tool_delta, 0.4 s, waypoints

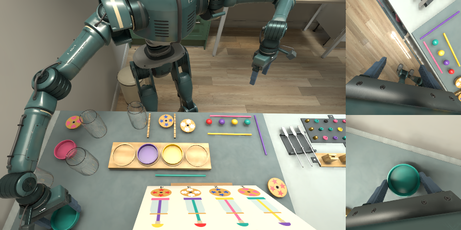R -349 672 24, 17 94 -30, -87 0 -50, 83. L 401 562 566, 12 98 -13, -75 0 -67, 88. Base. Camera 726, 2 84 53, 100 -2 0

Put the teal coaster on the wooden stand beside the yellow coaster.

R522436451501499497489 L500500500 B500500500
